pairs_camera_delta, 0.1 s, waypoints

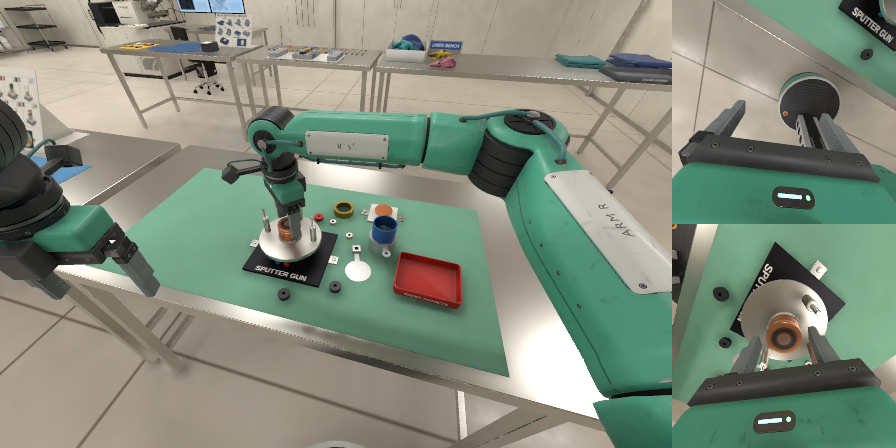R -108 -5 596, 0 74 67, -50 -58 64, 70. L -307 83 347, 0 74 68, 100 -2 2, 110. Camera 503, 0 -74 -68

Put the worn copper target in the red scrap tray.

R: position x=+0 y=+0 z=+0 grip=-40 | L: position x=+1 y=+0 z=+0 rotation rx=+0.0 ry=+0.0 rz=+0.0
